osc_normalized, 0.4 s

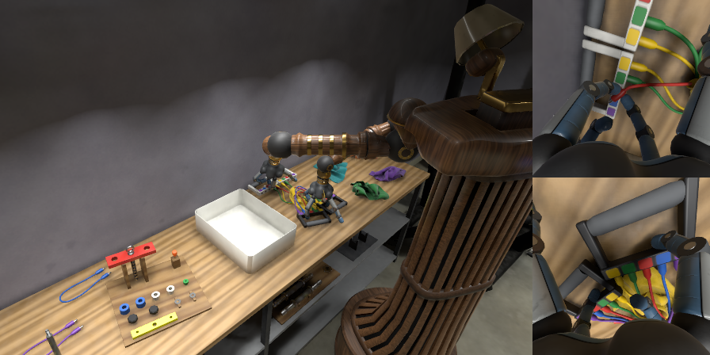R 439 354 19, 0 0 -100, 88 47 0, 163, tips 0 -148 155, 80 0 179, 0 34 132, -80 0 179. L 681 548 47, 25 0 -97, -4 -100 -1, 163, tips 0 148 155, 15 1 178, 0 -34 132, -14 -2 178. Base. Camera -901 1089 1170, 80 -26 -54, -28 -96 5

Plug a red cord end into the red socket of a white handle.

[0.000, 0.000, 0.000, 0.000, 0.000, 0.000, -0.67, 0.000, 0.000, 0.000, 0.000, 0.000, 0.000, 0.000, 0.000, 0.000, 0.000, 0.000, 0.000, 0.009, -0.002, -0.016, -0.027, 0.013, 0.083, -0.67, 0.000, 0.000, 0.000, 0.000, 0.000, 0.000, 0.000, 0.000, 0.000, 0.000, 0.000, 0.000, 0.000, 0.000, 0.000]
